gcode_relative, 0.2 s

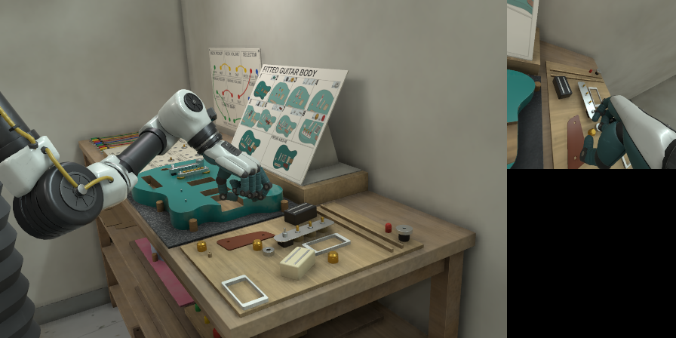R 392 -466 928, 1 0 -100, 14 -99 0, 15, tips 17 25 107, 17 68 108, 6 43 74, -10 40 66, -21 39 60. Base. Camera -400 -835 1272, 88 38 -30, 38 -92 -7

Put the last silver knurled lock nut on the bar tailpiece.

G91 G1 X-27.1 Y-33.5 Z-15.5 A0.0 B0.0 C6.2 S15.9
